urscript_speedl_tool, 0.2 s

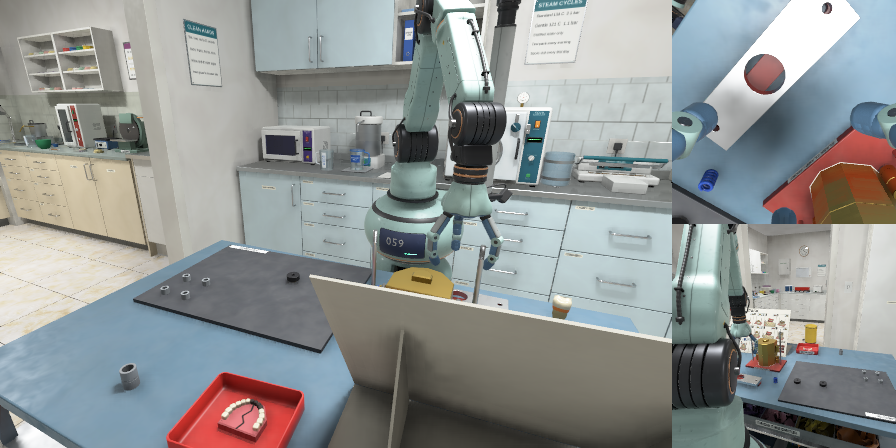R 245 279 622, -1 100 0, -20 0 -98, 90, tips 0 -53 146, 46 26 147, -46 27 146. Base. Camera 1262, 0 32 95, 100 0 0

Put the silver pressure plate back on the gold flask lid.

speedl(in_tool([0.030, -0.056, 0.130, 0.01, 0.01, 0.64]), a=5)
rq_move(94)
set_thumb([0.000, 0.000, 0.000])
set_index([0.000, 0.000, 0.000])
set_middle([0.000, 0.000, 0.000])
set_base([0.000, 0.000, 0.00])
